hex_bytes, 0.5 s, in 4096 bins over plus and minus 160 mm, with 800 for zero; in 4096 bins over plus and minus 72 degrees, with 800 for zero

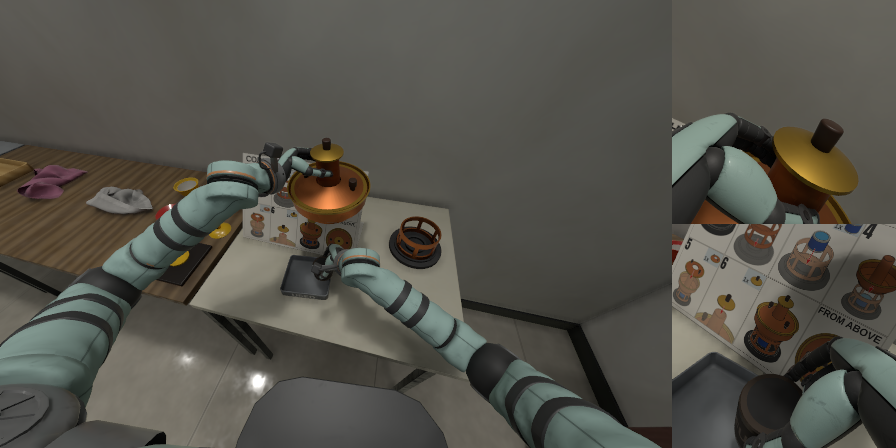R -39 543 343, -47 88 3, 8 1 100, 36, tips 12 6 105, 12 71 106, 6 37 55. L -26 271 426, 91 34 23, 24 0 -97, 44, tips 11 -10 104, 17 -66 105, 3 -67 105. Base. Head 7 43. Camera 634, -1 73 68, 100 1 0

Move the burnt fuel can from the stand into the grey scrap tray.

9D38179A8800800800BF28008008008008008008008008007FF7FF7FD800800800A46800800800800800800800800800800800800800800
